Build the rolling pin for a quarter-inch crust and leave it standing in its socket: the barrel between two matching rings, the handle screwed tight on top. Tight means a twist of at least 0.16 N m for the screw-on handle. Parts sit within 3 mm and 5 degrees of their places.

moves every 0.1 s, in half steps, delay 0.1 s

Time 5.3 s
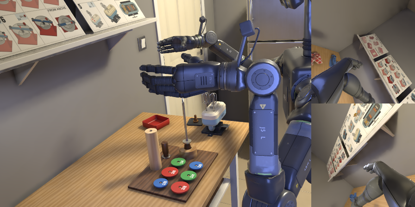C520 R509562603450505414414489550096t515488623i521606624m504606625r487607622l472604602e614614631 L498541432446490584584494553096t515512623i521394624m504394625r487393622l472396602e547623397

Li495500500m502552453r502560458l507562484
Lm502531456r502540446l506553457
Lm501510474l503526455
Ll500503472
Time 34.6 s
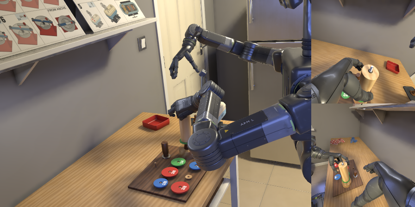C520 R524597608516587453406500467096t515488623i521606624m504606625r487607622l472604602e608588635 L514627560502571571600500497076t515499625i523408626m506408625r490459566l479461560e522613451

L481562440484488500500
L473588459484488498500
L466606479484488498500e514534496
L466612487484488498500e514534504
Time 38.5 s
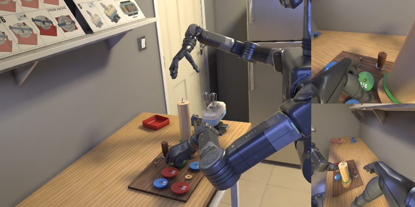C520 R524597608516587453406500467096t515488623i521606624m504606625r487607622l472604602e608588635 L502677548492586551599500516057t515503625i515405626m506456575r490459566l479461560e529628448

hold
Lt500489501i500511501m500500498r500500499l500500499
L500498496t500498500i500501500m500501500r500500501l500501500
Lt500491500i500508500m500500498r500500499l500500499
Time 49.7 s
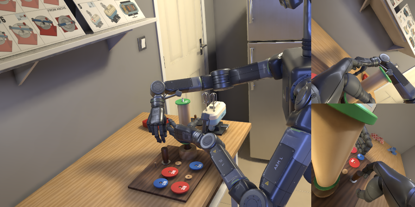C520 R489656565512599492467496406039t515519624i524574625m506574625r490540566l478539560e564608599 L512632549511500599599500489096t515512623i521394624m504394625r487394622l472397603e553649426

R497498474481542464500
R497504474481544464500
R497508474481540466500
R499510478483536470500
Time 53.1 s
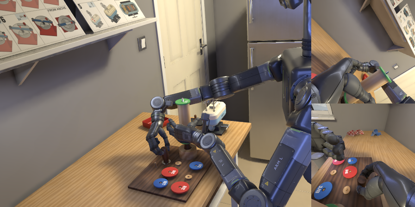C520 R488667555538582457425500434023t516529624i523567625m506567625r490540559l479540553e562615591 L512632549511500599599500489096t515511623i521396625m504395625r487395622l473399604e553649426

R506424506500492500500r499501499l500501499 Lt499495500i500505500m500505500r500504500
R510410516500490502500 Lt500496500r500503500
R513402530500490502500 Lt500487501i500507501m500502500
R515394538500488500500r500501499l500501499e499444522 Lt500496500i500501500m500501500
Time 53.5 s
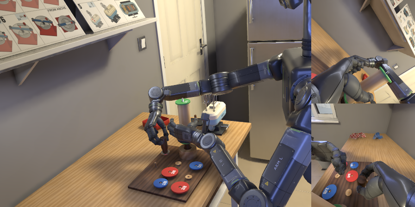C520 R489652557540582459429500430023t516529624i523567625m506567625r490541557l478541552e562610594 L512632549511500599599500489079t515501624i521406625m504406625r487406622l473409609e553649426

R517392538500488500500e496440520 Lt500501500
R519386532500486500500e494438514
R519386522500486500500e494440506
R518384508498488500500
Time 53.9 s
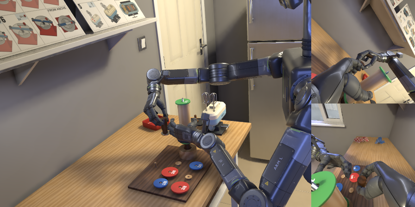C520 R491635563542583462434499425023t516529624i523567625m506567625r490542556l478542551e562599599 L512632549511500599599500489074t515497625i521408626m504408625r487407622l473409609e553649426

R518384494500488500500
R518386480500486500500
R521386474500486502500 L502498500500502500500
R533394477500486502500 L500498508500508500500
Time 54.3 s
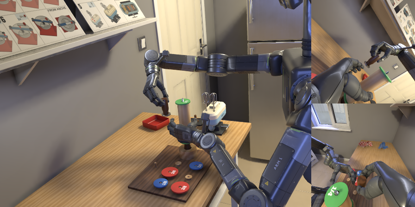C520 R495611564545583466441499419023t516529624i523567625m506567625r490542556l478542551e560589599 L512632549511500599599500489076t515498624i521407625m504408625r487407622l473409609e553649426

R550408483500486500500 L498498520500514500500
R572444504500486500500e531494549 L495498536500522500500
R583482522500486500500 L495498548498528500500
R573506530 L499496554498524500500
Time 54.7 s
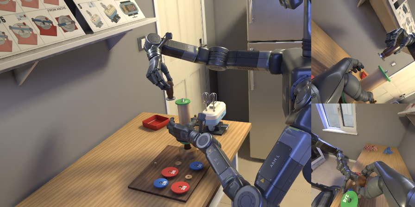C520 R503593561547583471449498414023t516529624i523567625m506567625r490542556l478542551e562583602 L512632553520500598598500480076t515498624i521407625m504408625r487407622l473409609e548646427

R553508523498494500500 L509496560500516500500
R530504511 L518498564500508500500
R516502502 L522498563
L519498554
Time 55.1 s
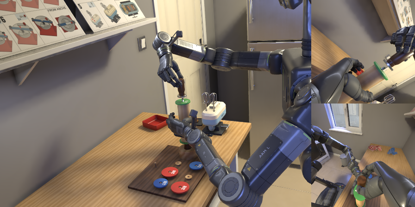C520 R514595566548583473453498412023t516529624i523567625m506567625r490542556l478542551e569587611 L513632564532500595595500468076t515498624i521407625m504408625r487407622l473409609e540641436

L515498542
L511498526
hold
L504498500
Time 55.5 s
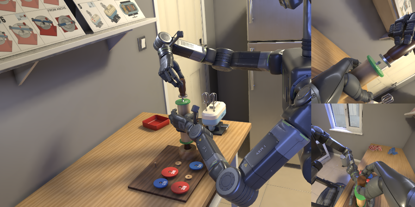C520 R514595566548583472453498412023t516529624i523567625m506567625r490542556l478542551e570588611 L516632574532500595595500468076t515498624i521407625m504408625r487407622l473409609e541643445

hold
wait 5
R502498496 L500496496
hold
hold
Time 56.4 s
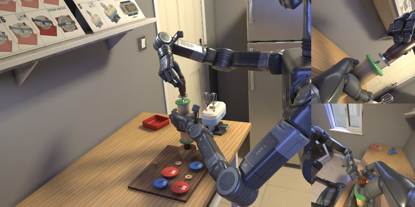C520 R514595566548583472453498412023t516529624i523567625m506567625r490542556l478542551e570588611 L517632574532500595595500468076t515498624i521407625m504408625r487407622l473409609e541643445

R502496496
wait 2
R498500496
R496504496
R498510496500500498500
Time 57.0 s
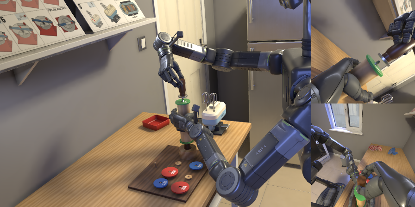C520 R514595566548583472453498412023t516529624i523567625m506567625r490542556l478542551e570588611 L517631574532500595595500468076t515498624i521407625m504408625r487407622l473409609e541643445

R500514496
R502516496
R502512498
R502508498
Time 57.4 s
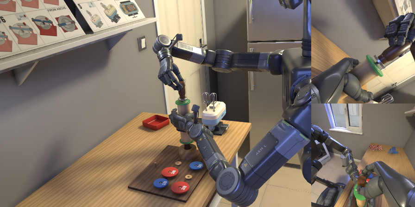C520 R514598565549583472453498412023t516529624i523567625m506567625r490542556l478542551e569589611 L516632574532500595595500468076t515498624i521407625m504408625r487407622l473409609e541643445

hold
hold
R502500498500514500500 Lt500498500i500503500m500503500r500502500l500503501
R504500500500530500500 Lt500495500i500505500m500505500r500504500l500505501
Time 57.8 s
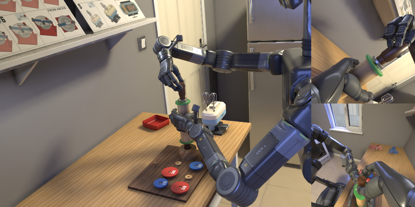C520 R514599565549583472453498412023t516529624i523567625m506567625r490542556l478542551e569590611 L517631574532500595595500468076t515498624i521407625m504408625r487407622l473409609e541643445

R506500502500542500500 Lm500505500r500504500l500504500
R506500502500548500500 Lt500496500i500505500m500505500r500504500l499501499
R506500502500562500500e573508558 Lt500496500i500505500m500505500r500505500l499494498
R506500502500576500500 Lt500496500i500505500m500505500l499493498
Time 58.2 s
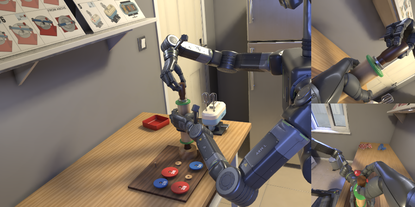C520 R514599566541583462434498425023t516529624i524567625m506567625r490542556l478542551e577593618 L516632574532500595595500468066t515494624i521412625m504413625r487411622l473417611e541643445

R508500502500586500500 Lt500496500i500505500m500505500r500505500
R510500500500588500500 Lt500496500i500505500m500505500r500505500
R510500498500588500500 Lt500496500i500505500m500505500r500505500
R510500496500588500500 Lt500496500i500505500m500505500r500505500
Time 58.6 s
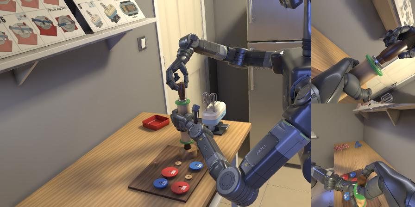C520 R514599566513583446403498475023t516529624i524567625m507567625r490542556l478542551e593592629 L517631574532500595595500468054t515489624i521420625m504420625r487418622l473412610e541643445

R508500494500588500500 Lt500496500i500505500m500505500r500505500
R508502492500588500500 Lt500496500i500505500m500505500r500505500
R508502492500588500500 Lt500496500i500505500m500505500r500505500
R506500492500588500500 Lt500496500i500505500m500505500r500506500
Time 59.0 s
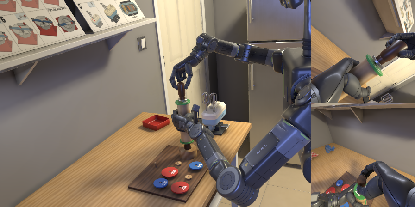C520 R514599565481583447405498532023t516529624i524567625m507567625r490542556l478542551e602589633 L517631574532500595595500468043t515484624i521426625m504426625r487424622l473412609e541643445

R504500492500588500500 Lt500496500i500505500m500505500r500506500
R504500492502588500500e411470454 Lt500496500i500505500m500505500r500506500
R504500490502588500500e401460442 Lt500496500i500505500m500505500r500506500e496494498
R504500488502590498500e402432430 Lt500496500i500505500m500505500r500506500e494494500
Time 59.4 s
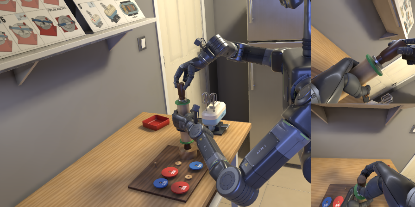C520 R514599565455583466438498578023t516529624i524567625m507567625r490542556l478542551e591585628 L517631574532500595595500468033t515480625i521432625m504432625r487431622l473412609e541643445

R502500488500590498500e410410420 Lt500496500i500505500m500505500r500506500
R502500490502584498500e432382416 Lt500495500i500505500m500505500r500506500
R502500494502556498500e461410439 Lt499501500i500505500m500505500r500506500
R502498498502526498500 Li501500500m500505500r500506500
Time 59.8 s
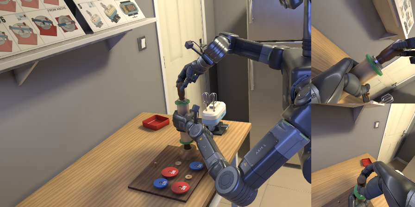C520 R514599565444583494488499599023t515529624i524567625m507567625r490542556l478542551e575569614 L516631574532500595595500468023t515476625i521437626m504438626r488438622l473411609e540642445

R504500502 Li500499500m500505500r500506500
Lm500506500r500506499
Lm500506500r500506499
Lm500506500
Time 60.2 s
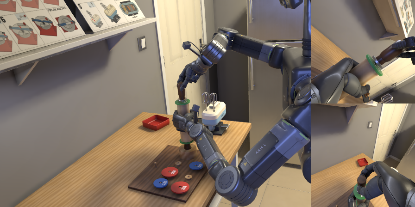C520 R514599565444583498494499600023t515529624i524566625m507567625r490542556l478542551e573563611 L517631574532500595595500468023t515479625i521436626m504445626r488445622l472411609e540642445

R500500496502496500500t500509498i500496499m500495499 Lt501486497i500508498m500502498r500501500
R498500498502490500500t500501500i500500501m500499500e512486506 L502500498t502473492i500515495m500504496r501503499l500499500
R498498502502474494500t500499500i500501500m500501500e532476521 Lt504464486i499519492m500505495r501505498
R498498504502454484500t499499500i500502500m500502500 L502502498t503471489i499516494r501507497
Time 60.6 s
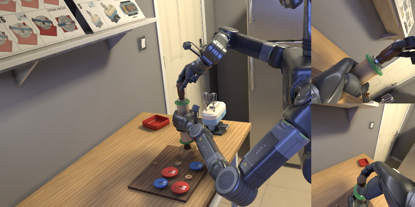C520 R514599565444583496490498599025t516527624i524567626m507567625r490542556l478542551e574563611 L516632574532500595595500468009t516470622i521441624m504450623r488446622l472411609e540642445

R498496504505432478500t499498500m500503500e563500554 Lt502476492i499513496r501508496l501501500
R496494504509412476500t500498500i500503500m500503500 Li500511497m500501500r501508496
R496494504513398478500 Lt501476492i500512496r501506497
R494494502514390480500i500501500 Lt501475491i500513495r500504498l500501500
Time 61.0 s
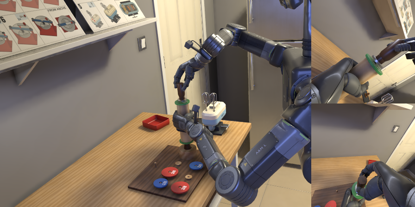C520 R514599565460589480453499588030t515525624i524569625m507570625r490542556l478542551e584562620 L517632574532500595595501468006t516468622i520443623m504453621r488448620l472412609e540642445

R494492500518390484500t500498500r500499502l500500502
R494492498520390490500i500501500r500499506l501498505
R494494496524390495500r500500505l501497505 Li499510497m500502499l500501500
R494494494524390499500r500499503l501498505
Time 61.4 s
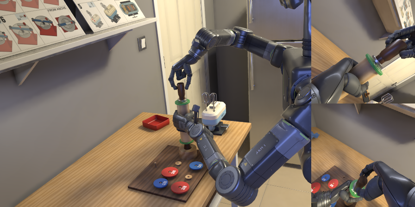C520 R514599565489596472407500536032t516523624i524570625m507571625r490541558l478542553e594568628 L517632574532500595595500468005t516468622i521444622m504453621r488448620l472413609e540642445

R496494494524390503500r500500502l500500503
R498494494524390507500r500500502l500500502
R500494494524390511500r500501503l500500502e472512487
R502496492522390515500r500500502
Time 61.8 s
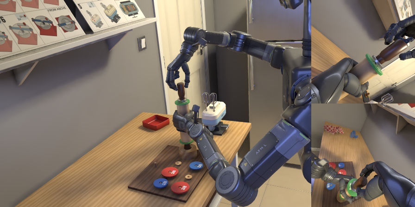C520 R514599565505599489410500457033t515523624i524571625m507571625r490541563l478540558e593572628 L517632574532500595595500468005t516469622i521443623m504453621r488448620l472414609e540642445

R502496494516392514500r500500502
R502496496508392510500 Lt500475491m501502498l500501500
R502496498502390504500r500499501
R502498496500390502500e433502448
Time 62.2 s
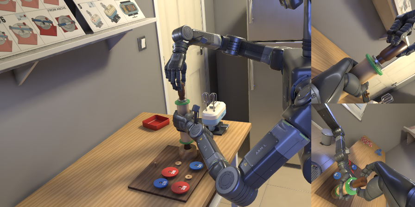C520 R514598565501600500460500408033t515523624i524571625m507571625r490541565l478540559e585575624 L517632574532500595595500468005t516469622i521443623m505454620r488448620l472415610e540642445

R500498496498410500500
R500496496500450500500
hold
hold
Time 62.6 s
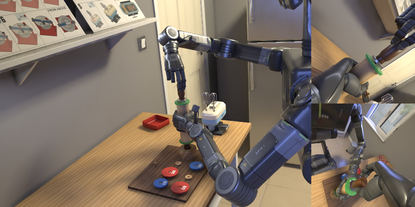C520 R513598565501600499508499400033t515523624i524571625m507571625r490540566l478540559e574576615 L516632574532500595595500468005t516469622i521443623m505454620r488448620l472415610e540642445

hold
hold
hold
R502498498500506500500t500502500i500498500m500498500
R502498498500516500500t500505500i500495500m500495500
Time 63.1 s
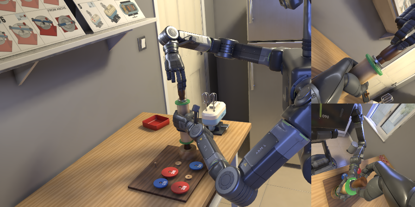C520 R514598565501600500508500400033t515523624i524571625m507571625r490540566l478540559e574576615 L517632574532500595595500468005t515469622i521443623m505454620r488448620l472415610e540642445

R504498500500536500500
R502498500500558500500t499505500i500495500m500495500e543490535
R502498500502588500500t500504499i500498499m500499499
R502498498502610502500t501510497i499496498m499496498r500501498l501500498
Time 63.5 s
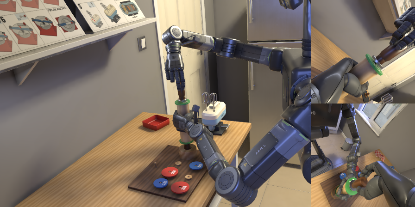C520 R514598565501600500492500400026t515526625i524567625m507567625r490540566l478540559e579575619 L517632574532500595595500468005t515469622i521443623m505454620r488448620l472415610e540642445

R502498496500618502500t503516495i499493498m499493497r500500497e569464538
R502498496500614502500l501500497
R502496496500610502500i499492498m500492497r500500497
R500496496500608500500r500500497l500500498
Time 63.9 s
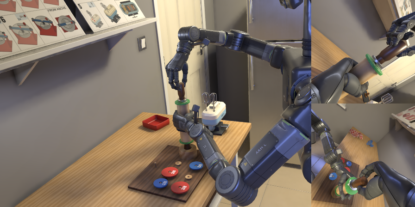C520 R514598566501600500424501435023t515529624i524567625m506567625r490540563l479540557e591569626 L517632574532500595595500468005t515469622i521443623m505454620r488448620l472415610e540642445

R500498496500610500500i498492498l500500498e494450482
R500498496500614500500t502515496m500492498r500500497l500500498
R500498496502618500500
R500498496502624500500r500501497l500501498e442436431
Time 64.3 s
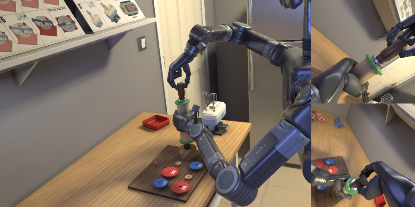C520 R514598565501600500400501502023t515529624i524566625m506566624r490540560l479540555e591560623 L517632574532500595595500468005t515469622i521443623m505454620r488448620l472415610e540642445

R500498498502632500500e434432412
R500498498502636500500e432432398 Lt500476492m500503499r501505498l501501500
R500498496502636498500r499501498l500501498e445420381 Li499510498
R502498498502636498500e457414365
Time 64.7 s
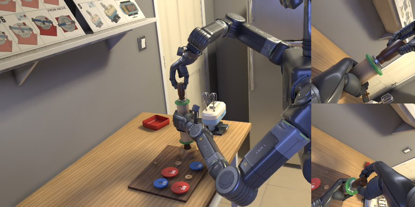C520 R514598565500600499435501576023t515528624i524566625m506566625r490541558l479541553e579548609 L517632574532500595595500468005t515469622i521443623m505454620r488448620l472415610e540642445

R502498498502636498500e461438371
R502498500502638500500r500502499 Li499514495l500501500
R500498500502634500500e448520427
R502498500500600500500
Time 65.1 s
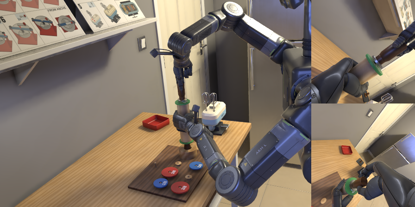C520 R514598565500600500518500598023t515528624i524566625m506566625r490542556l478542551e571537586 L517632574532500595595500468006t515469622i521441624m505454620r488448620l473416609e540642445

R502498500500552498500 Li500512496
hold
hold
Li499510497m500503498l500501500
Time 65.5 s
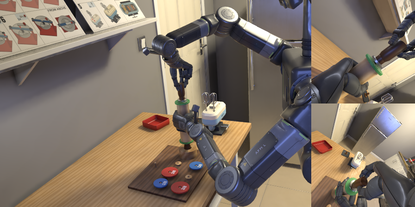C520 R513598565501600500559499580023t514528624i524566625m506566625r490543556l478542551e566540580 L517632574532500595595500468005t515469622i521443623m505454620r488448620l473417610e540642445

R502498498500498500500t502511497i499496499m500496498
R502498498500492500500t501502500i500499500m500499500
R502498500500480500500t500499500i500501500m500501500
R502498500500460500500t500499500i500501500m500501500
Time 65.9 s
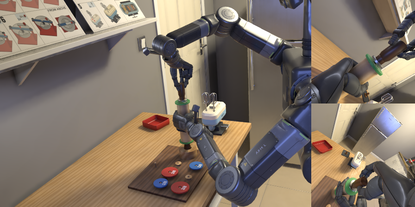C520 R514598565501600500558499582024t515527624i524566625m506566625r490543556l478542551e566540580 L517632574532500595595500468005t515469622i521443623m505454620r488448620l473418610e540642445

R502498500498436502500t500499500i500502500m500502500e525480523
R502498500498406502500
R502498500498382500500i500501500
R504496500500368500500m500501500e562484582
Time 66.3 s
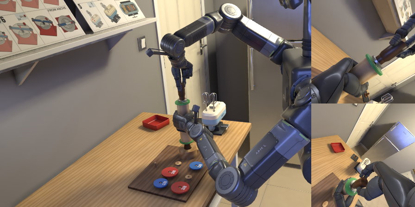C520 R513599565500600499523501597028t515525625i524568625m506568625r490543556l478542551e571537585 L517632574532500595595500468005t515469622i521443623m505454620r488448620l473418610e540642445

R502496500500364500500t499501499
R502496498500364502500e574514602
R502498498498366502500
R502498498498368502500e572552604
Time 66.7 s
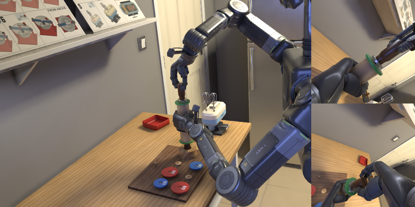C520 R513598565501600500439501579029t515524624i524568625m506569625r490543556l478542551e583536602 L517632574532500595595500468005t515469622i521443623m505454620r488448620l473418610e540642445

R502498500498372502500
R502498500498382502500
R500498500498390500500
R498498498498396500500
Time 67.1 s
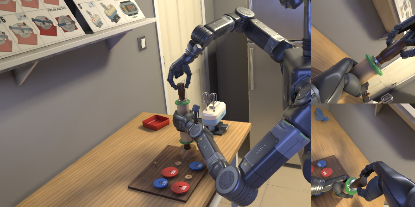C520 R514598565501600500400501507028t514525624i524568625m506569625r490543556l478542551e594548619 L517632574532500595595500468005t515469622i521443623m505454620r488448620l473418610e540642445

R498498498498398500500e491582532
R498498498498396500500t500499501r500499501l500499501e467604521
R500498498498390500500r500499502e442618503
R500500500498384500500l501498503
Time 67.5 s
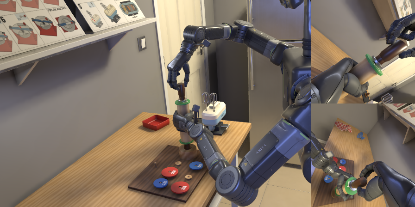C520 R514598565501600501419501442028t514525624i524568625m506569625r490543556l478541551e593563626 L517632574532500595595500468005t515469622i521443623m505454620r488448620l473418610e540642445

R500500498498376500500t501500500i500501500r500497503l501498503
R500498496498372500500r500499505l501499505
R502498494498400500500l500500503
R502498496500446500500r500500503l500501502e467496469
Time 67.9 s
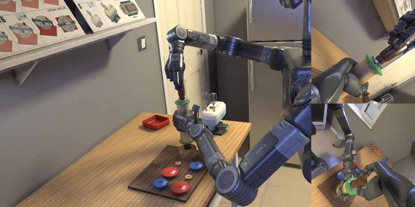C520 R514598566501600500484500401030t515524624i524569625m506569625r490540560l479539555e579576620 L517632574532500595595500468005t515469622i521443623m505454620r488448620l473418610e540642445

Rr500500502l500500502
Rr500500502
R502498498r500500502
Rr500500502l501500501
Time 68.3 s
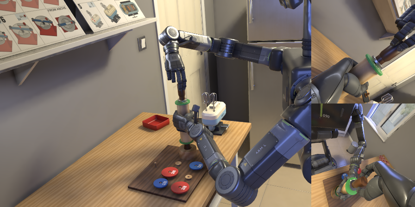C520 R514598565500600500508500400030t515524624i524569625m506569625r490541563l478539558e575575616 L517632574532500595595500468005t515469622i521443623m505454620r488448620l473418610e540642445

R500498496500502500500t500503500i500497500m500497500r500500502l501500502
R500498496500508500500t500505500i500496500m500495500
R500498496500518500500i500496500l500500501
R500498496502538500500t500504499i500499500m500499499
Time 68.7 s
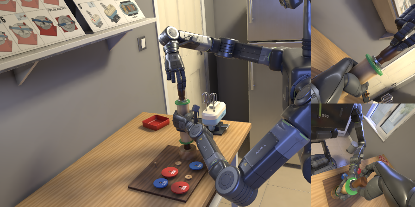C520 R514598565501600500506500400026t515526624i524567625m506567625r490541566l479539560e575575616 L517632574532500595595500468005t515469622i521443623m505454620r488448620l473418610e540642445

R502498498502560500500t501511497i499497499m500497498r500500497l500500498
R502498498502590500500t502516495i499494498m500494497l501500497
R502498498500612500500i499493498r500500497e571474546
R502498496500618502500t503516496i499491498m500492498r500500497l501501497e567458536
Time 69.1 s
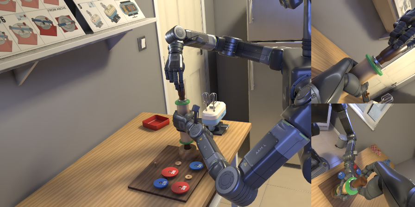C520 R513598565501600501470501405023t514528624i524567625m506566625r490541564l479539558e582575621 L517632574532500595595500468005t515469622i521443623m505454620r488448620l473418610e540642445

R502496496500612502500r500500497
R502496496500608502500l500500498
R500498496500608500500r500500497l500500498e512448492
R500498496500610500500
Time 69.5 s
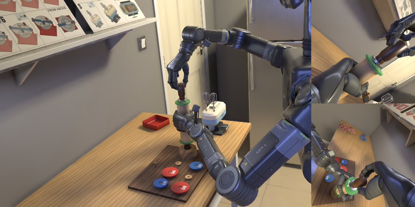C520 R514598565501600501413501451022t514528624i524566625m507565625r490541561l479540555e592567626 L517632574532500595595500468005t515469622i521443623m505454620r488448620l473418610e540642445

R500498496500614500500t504514496i498493498m499494498r500501497l500501498
R500498496502618500500t504513497l500501498
R500498496502626500500t504512497m499495498e440436427
R500498496502632500500i499493498m500495498r499501498l500501498e432432408
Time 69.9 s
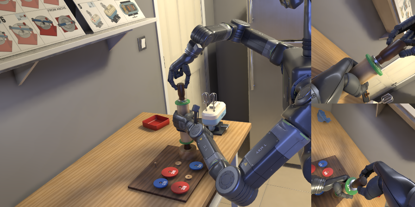C520 R514599565501600499403501523022t514528624i524566625m506565625r490541558l479540553e588557620 L517632574532500595595500468005t515469622i521443623m505454620r488448620l473418610e540642445

R500498496502636500500e433432394
R500500496502636498500t503513496r499501499l500501499e445420377
R502500498502636498500e457416363
R502498500502636498500t503514496r500501500e459444371
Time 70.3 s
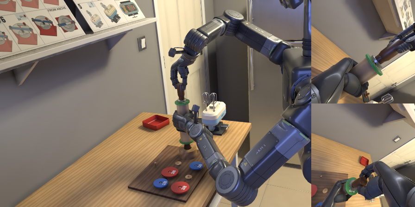C520 R514599565500600499446501584022t515528624i524566625m506565625r490542556l478541551e576544602 L516632574532500595595500468005t515469622i521443623m505454620r488448620l473418610e540642445

R502498498502636498500t504517496i499492498m500494498
R500498498502632498500t504517495e446524427
R502498498500596498500
R502498500500548498500
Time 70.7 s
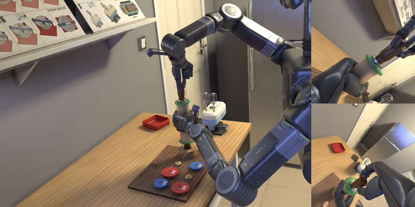C520 R513599565500600500531500595022t514528624i524566625m506565625r490543556l478542551e568539582 L517632574532500595595500468005t515469622i521443623m505454620r488448620l473418610e540642445

hold
hold
Lt501476491i500510497m500504497
Rt503510498i499495499m500496499
